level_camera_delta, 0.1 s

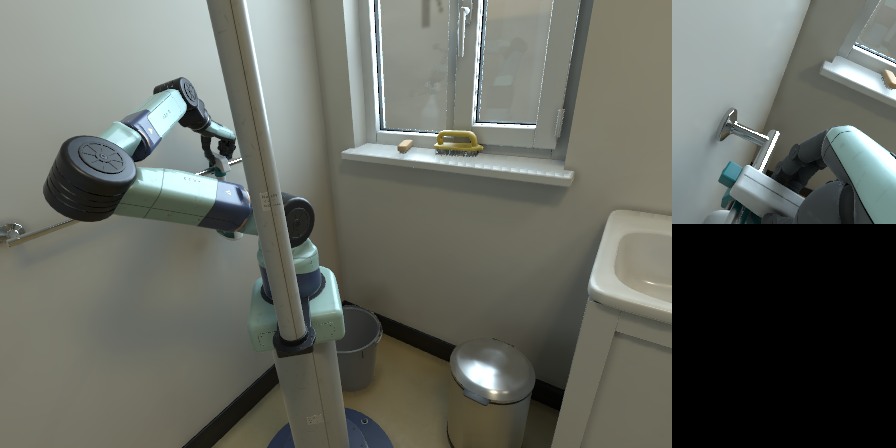R -372 271 1047, -23 95 19, 63 -1 78, 18, tips 16 30 124, 25 63 126, 6 63 125, -10 42 56, -22 42 51. Camera 1329, -5 44 90, 99 10 0

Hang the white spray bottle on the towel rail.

R500500500500500500486t501509498i499495499m500497499r500500500l501499501
